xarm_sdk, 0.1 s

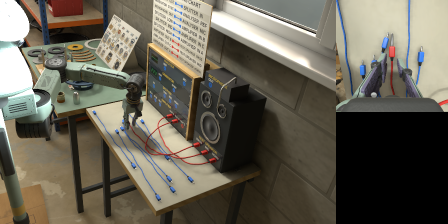R 678 136 25, 1 22 -98, 100 -6 0, 25. Base. Camera 69 -1115 954, 47 71 -52, 86 -51 7
arm.set_servo_cartesian([677.6, 136.4, 24.9, 179.9, -12.7, 86.6])
arm.set_gripper_position(177)
base.move(0.0, 0.0, 0.0)

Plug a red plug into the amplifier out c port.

arm.set_servo_cartesian([678.0, 146.8, 22.9, 179.8, -12.7, 86.6])
base.move(0.1, 0.0, 0.0)
